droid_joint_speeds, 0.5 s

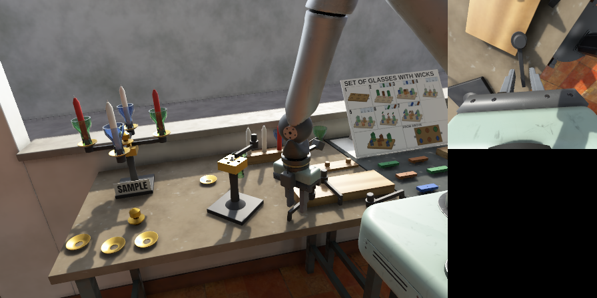R joints -48 35 -4 131 -4 15 108, 313 245 39, 3 -6 -100, -86 -51 0, 30. Torso joints 469. Base. Camera -280 521 488, 91 -14 -40, -19 -98 -7

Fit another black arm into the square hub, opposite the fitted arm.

[0.00, 0.00, 0.00, 0.00, 0.00, 0.00, 0.00, 1.00, 0.000, 0.000, 0.000, 0.000]
